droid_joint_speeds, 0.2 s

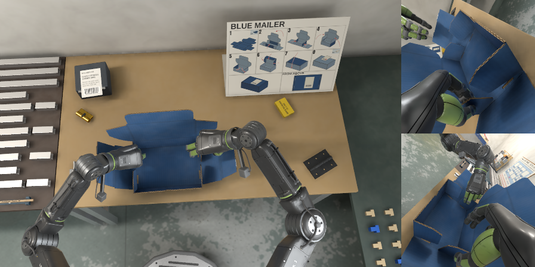R joints 80 31 -62 77 108 -78 -54, 533 -66 156, 11 15 -98, -11 98 14, 57, tips 15 11 125, 24 84 126, 6 83 125, -10 40 65, -21 39 58. L joints 42 41 -31 106 68 -73 -51, 529 178 55, 46 7 -88, -16 99 -1, 0, tips 15 -38 123, 23 -51 125, 6 -52 125, -10 -43 56, -22 -42 51. Torso joints 297. Base. Camera 176 -85 1290, 35 3 -94, 8 -100 0

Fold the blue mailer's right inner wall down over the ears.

[0.00, 0.00, 0.00, 0.01, 0.00, 0.00, 0.01, 0.35, 0.000, -0.017, 0.000, 0.000, 0.008, 0.000, 0.000, 0.013, 0.000, 0.000, 0.001, 0.006, 0.000, -0.002, 0.006, 0.00, 0.02, 0.02, 0.04, 0.01, 0.00, 0.02, 1.00, 0.000, 0.000, 0.000, 0.000, 0.000, 0.000, 0.000, 0.000, 0.000, 0.000, 0.000, 0.000, 0.000, 0.000, 0.000, 0.000, 0.000, 0.000, 0.00]
